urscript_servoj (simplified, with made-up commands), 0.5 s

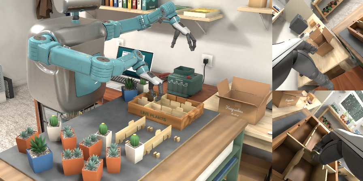R joints 86 -6 -95 91 36 -98 103, 477 95 75, 12 -2 -99, 98 -13 12, 4, tips 15 37 124, 22 55 126, 4 56 125. L joints 93 82 -60 114 80 -81 32, 468 400 264, 0 0 -100, -100 0 0, 96, tips 15 12 123, 21 -106 124, 4 -106 125. Torso joints 299. Base. Camera 1147 -1203 695, -48 79 -37, 85 52 1
right: servoj([1.5084, -0.1023, -1.6563, 1.5896, 0.6342, -1.7129, 1.8006])
right: rq_move(244)
right: set_thumb([0.015, 0.037, 0.124])
right: set_index([0.022, 0.055, 0.126])
right: set_middle([0.004, 0.056, 0.125])
left: servoj([1.6166, 1.4245, -1.0534, 1.9927, 1.3912, -1.4200, 0.5515])
left: rq_move(0)
left: set_thumb([0.015, 0.012, 0.123])
left: set_index([0.021, -0.106, 0.124])
left: set_middle([0.004, -0.106, 0.125])
set_torso([0.299])
set_base([0.000, 0.000, 0.0000])

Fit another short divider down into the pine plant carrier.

right: rq_move(215)
right: set_thumb([0.015, 0.032, 0.124])
right: set_index([0.021, 0.062, 0.126])
right: set_middle([0.004, 0.062, 0.125])
